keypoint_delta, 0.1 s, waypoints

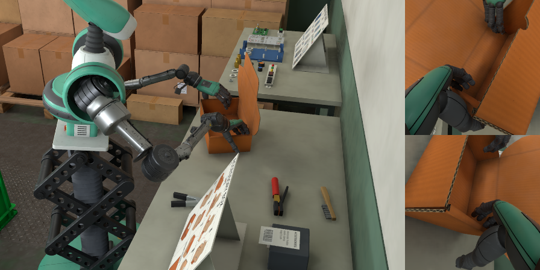R 163 944 1605, 54 84 -1, 23 -14 96, 84, tips 15 -3 124, 21 96 125, 4 96 125, -16 87 122, -24 84 109. L 88 904 1854, 45 88 14, -79 32 53, 64, tips 15 -7 124, 21 -86 125, 4 -87 126, -13 -88 121, -34 -87 109. Base. Camera 993, 1 49 87, 100 -2 0

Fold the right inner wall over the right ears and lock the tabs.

R500464504499499502496502494t500500500i500499500m500499500r502509499l499513497 L501469499503498499495502503t500499500i500500500m500500500r498527495l511480491 B500500500
